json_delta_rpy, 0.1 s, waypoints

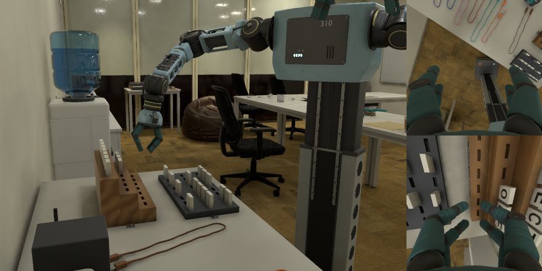R 402 -475 170, 16 -11 -98, 84 -51 20, 20, tips 19 -18 131, 19 18 131, -19 18 131, -19 -18 131. L 503 232 562, 0 0 -100, 0 -100 0, 112, tips 19 66 131, 19 -66 131, -19 -66 131, -19 66 131. Base. Camera 1219 461 468, -76 -62 -20, -64 77 1

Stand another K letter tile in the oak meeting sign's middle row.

{"right": {"position": {"x": -89.3, "y": 31.0, "z": -23.0}, "rotation": {"roll": 1.0, "pitch": 1.1, "yaw": 0.0}, "grip": 0.18, "thumb": {"thumb_x": 0.0, "thumb_y": 0.1, "thumb_z": 0.0}, "index": {"index_x": 0.0, "index_y": -0.4, "index_z": -0.1}, "middle": {"middle_x": 0.0, "middle_y": -0.7, "middle_z": -0.1}, "ring": {"ring_x": 0.0, "ring_y": 0.6, "ring_z": -0.1}}, "left": {"position": {"x": -0.1, "y": 0.5, "z": 0.0}, "rotation": {"roll": 0.0, "pitch": -0.1, "yaw": 0.0}}, "base": {"forward": -0.3, "left": 0.0, "turn_left": 0.0}}
